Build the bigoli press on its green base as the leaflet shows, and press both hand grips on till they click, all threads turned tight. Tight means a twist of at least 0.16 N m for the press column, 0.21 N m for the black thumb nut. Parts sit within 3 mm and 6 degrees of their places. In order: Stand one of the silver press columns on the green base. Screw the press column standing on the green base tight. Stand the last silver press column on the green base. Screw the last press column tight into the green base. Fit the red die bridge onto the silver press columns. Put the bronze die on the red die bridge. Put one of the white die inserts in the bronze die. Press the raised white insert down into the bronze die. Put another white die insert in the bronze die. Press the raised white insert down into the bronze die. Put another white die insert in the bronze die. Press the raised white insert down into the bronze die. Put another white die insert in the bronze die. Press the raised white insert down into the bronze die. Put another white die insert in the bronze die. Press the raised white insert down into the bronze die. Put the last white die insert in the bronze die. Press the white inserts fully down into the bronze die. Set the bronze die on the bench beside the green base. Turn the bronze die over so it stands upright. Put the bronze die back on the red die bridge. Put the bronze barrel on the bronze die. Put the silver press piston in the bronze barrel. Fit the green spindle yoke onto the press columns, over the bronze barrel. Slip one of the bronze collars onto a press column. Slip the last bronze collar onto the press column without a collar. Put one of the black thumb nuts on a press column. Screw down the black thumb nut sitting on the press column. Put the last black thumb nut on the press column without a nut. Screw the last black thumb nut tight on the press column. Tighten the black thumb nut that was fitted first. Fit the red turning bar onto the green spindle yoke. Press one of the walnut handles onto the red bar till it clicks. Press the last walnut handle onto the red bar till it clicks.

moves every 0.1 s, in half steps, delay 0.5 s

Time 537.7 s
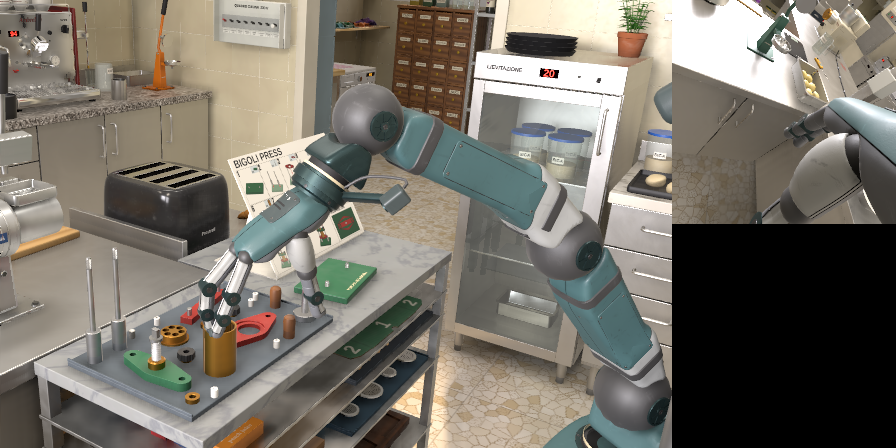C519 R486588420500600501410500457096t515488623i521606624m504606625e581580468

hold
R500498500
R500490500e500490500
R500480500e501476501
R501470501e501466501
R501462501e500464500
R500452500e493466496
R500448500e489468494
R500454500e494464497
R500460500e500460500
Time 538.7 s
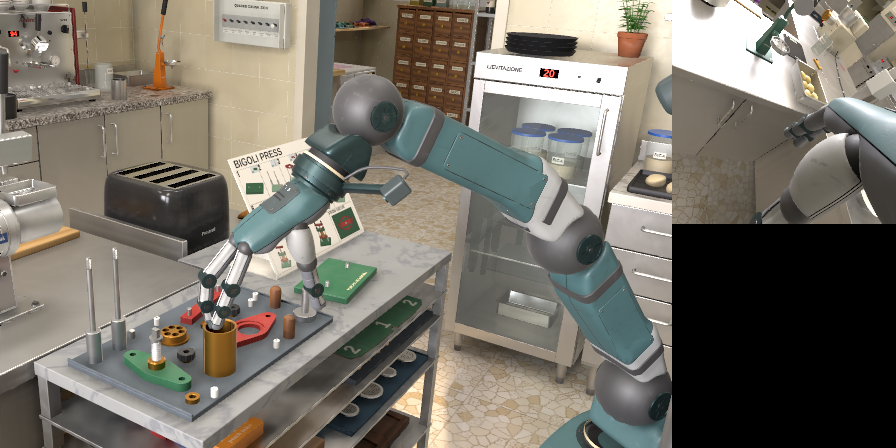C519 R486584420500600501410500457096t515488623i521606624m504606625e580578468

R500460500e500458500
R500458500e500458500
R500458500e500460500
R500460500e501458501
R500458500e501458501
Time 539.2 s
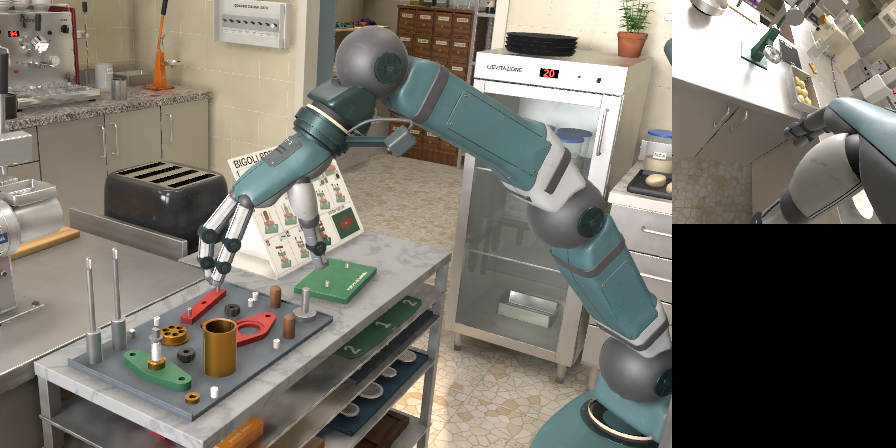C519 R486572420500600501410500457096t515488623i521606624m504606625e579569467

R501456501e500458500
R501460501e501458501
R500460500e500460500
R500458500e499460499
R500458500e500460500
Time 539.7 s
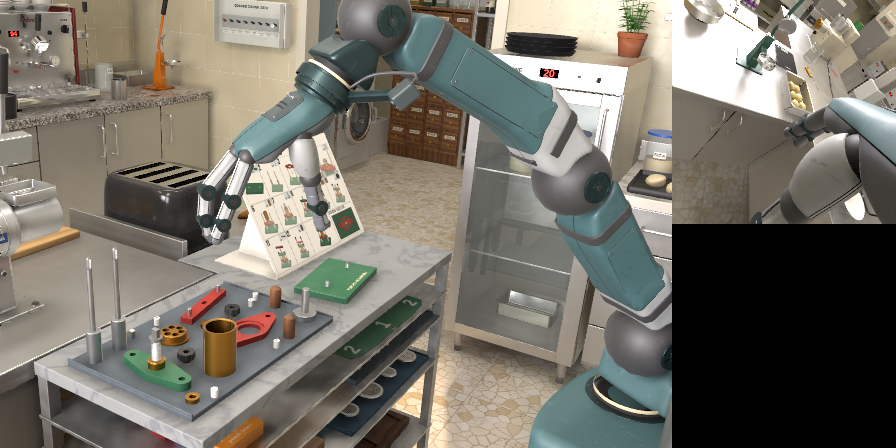C519 R486561419500600501410500457096t515488623i521606624m504606625e579557467

R500460500e500460500
R500460500e501458501
R500460500e501456501
R501458501e501456501
R501458501e501458501
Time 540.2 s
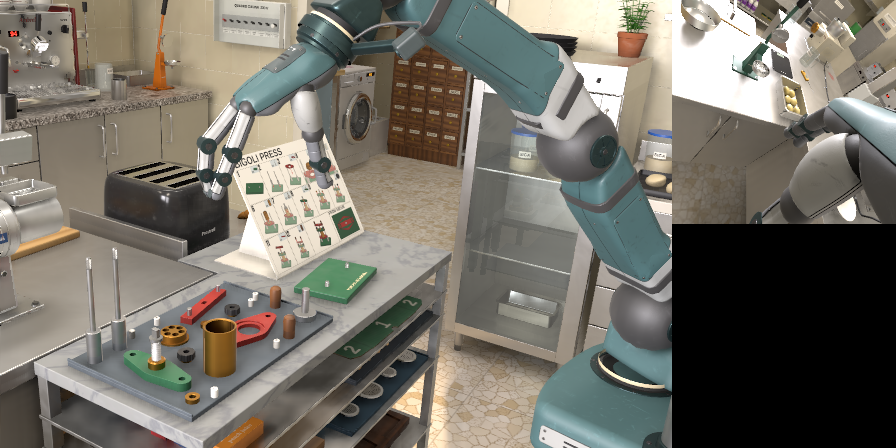C519 R486549420500600501410500457096t515488623i521606624m504606625e579546467

R500458500e500460500
R500462500e504456501
R500470500e511448506
R501480501e511462506
R501490501e504484501
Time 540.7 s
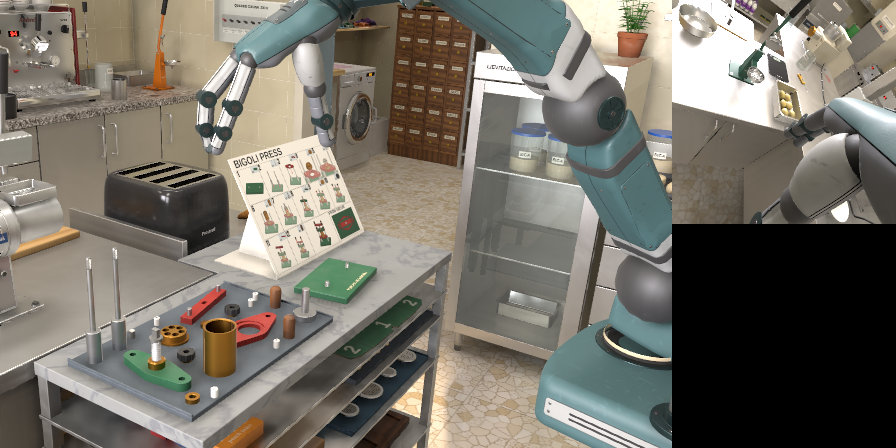C519 R486538420500600501410500457096t515488623i521606624m504606625e579534467

hold
hold
hold
hold
R504504518500502500500
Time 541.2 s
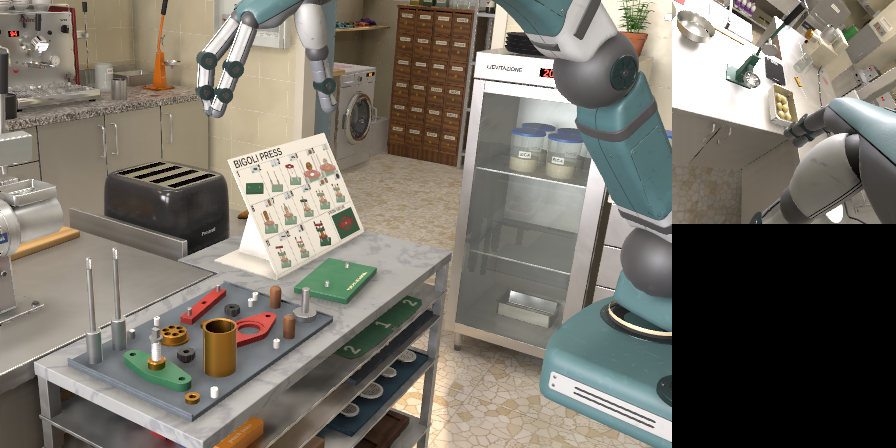C519 R487530420500600501410500457096t515488623i521606624m504606625e581522468

R507510541500506500500
R514514568500512500500
R519520589500514500500
R519524600500516500500
R519524606500518500500
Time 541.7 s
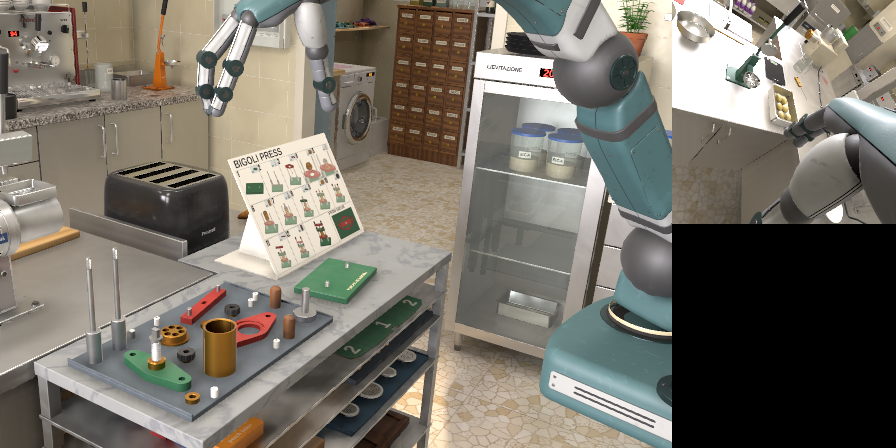C519 R486530420500600501410500457096t515488623i521606624m504606625e581522468

R519524609500520500500
R519526609500520500500
R520526607501520499500
R520526607501520499500
R519526609500522500500
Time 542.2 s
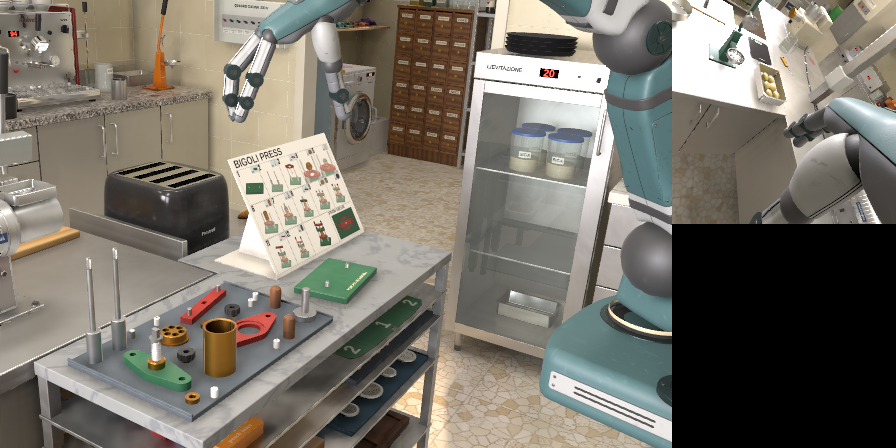C519 R491536441500600500405500468096t515488623i521606624m504606625e595513479

R520528610500522500500
R520528610501522499500
R520528610501522499500
R520530610501524501500
R521530609501524501500
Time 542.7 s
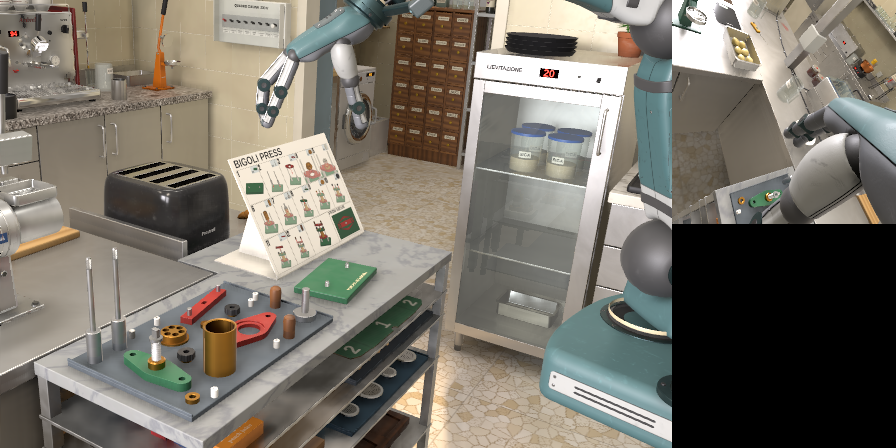C519 R496543469500600500401500487096t515488623i521606624m504606625e610508487

R523530607501524499500
R523530610501524499500
R527532609501524499500
R531532607500524500500
R534532605501524501500
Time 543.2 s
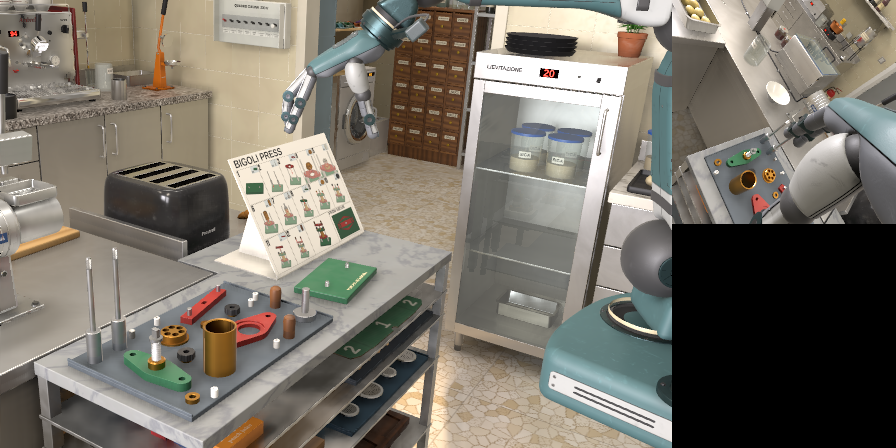C519 R502552497500600500400500510096t515488623i521606624m504606625e619507490

R538532603500524500500
R544532603501524499500
R548532602501524499500
R555534597500524500500
R558534595501526501500
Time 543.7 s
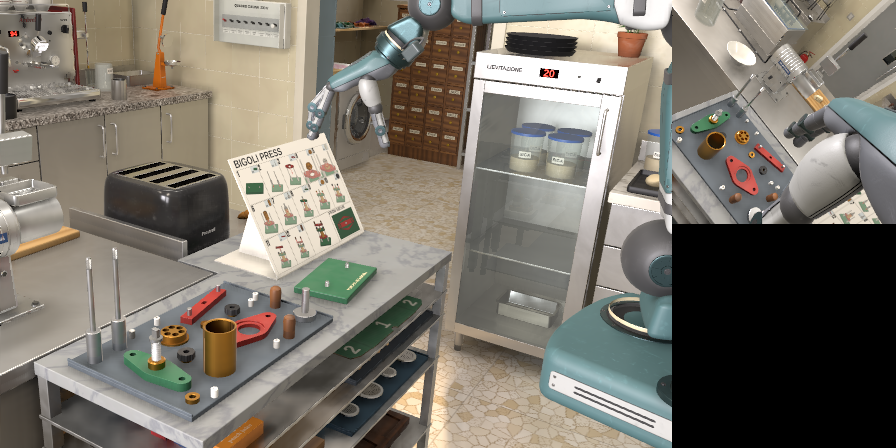C519 R509560525500600500405500532096t515488623i521606624m504606625e621506491

R562532590501524501500
R567532589501524499500
R569532589501524499500
R571532588501526499500
R574532582500526500500
